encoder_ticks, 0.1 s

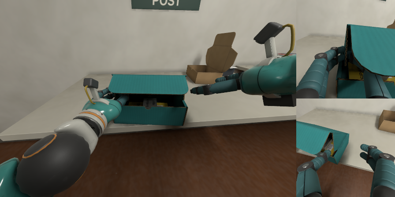R joints 23 55 -30 141 14 -66 136, 446 -169 951, 82 29 -50, 36 -93 5, 74, tips 0 -46 146, 12 45 147, -12 45 147. L joints 16 23 -41 115 -52 -50 162, 506 107 906, 100 -6 -5, -6 -100 4, 0, tips 0 7 145, 12 -8 147, -12 -8 147. Torso joints 480. Base. Head 0 30. Camera 198 0 1059, 87 0 -50, 0 -100 0
2312,2676,1707,3658,2207,1299,3599,74,0,-46,146,12,45,147,-12,45,147,2232,2308,1586,3353,1451,1475,3893,0,0,7,145,12,-8,147,-12,-8,147,480,0,0,2048,2047,2390

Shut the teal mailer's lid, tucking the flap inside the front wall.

2420,2812,1740,3609,2540,1340,3495,74,0,-46,146,12,45,147,-12,46,147,2232,2308,1586,3352,1451,1476,3894,0,0,-3,140,12,0,143,-12,2,142,480,0,0,2048,2046,2390
